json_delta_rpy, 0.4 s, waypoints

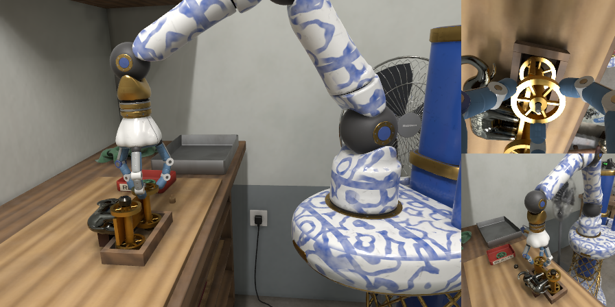R 520 -94 115, -1 1 -100, -75 66 1, 49, tips 0 -32 146, 28 16 146, -29 17 146. Base. Camera 512 614 378, -24 -93 -28, -97 26 -3

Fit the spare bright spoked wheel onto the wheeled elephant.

{"arm": {"position": {"x": -0.4, "y": -0.7, "z": -0.3}, "grip": 0.39, "thumb": {"thumb_x": 0.0, "thumb_y": -3.0, "thumb_z": 0.1}, "index": {"index_x": 3.0, "index_y": 1.8, "index_z": 0.2}, "middle": {"middle_x": -2.5, "middle_y": 1.8, "middle_z": 0.2}}}
